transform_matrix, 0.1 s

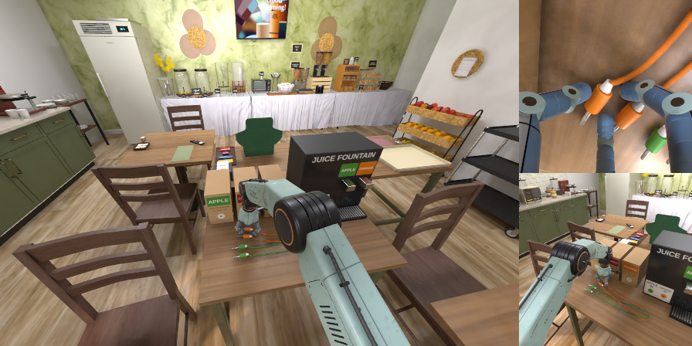R 591 238 818, 4 7 -100, -100 9 -3, 34, tips 0 -25 146, 22 12 147, -22 12 147. Base. Camera 63 206 1496, 83 -3 -56, -4 -100 0
matrix: -0.085 -0.996 0.037 0.591 -0.994 0.087 0.067 0.238 -0.070 -0.031 -0.997 0.818; gripper: 0.034; thumb: 0.000 -0.025 0.146; index: 0.022 0.012 0.147; middle: -0.022 0.012 0.147
base: 0.000 0.000 0.000

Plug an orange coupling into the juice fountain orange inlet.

matrix: -0.086 -0.996 0.038 0.591 -0.994 0.088 0.067 0.237 -0.070 -0.032 -0.997 0.816; thumb: 0.000 -0.025 0.147
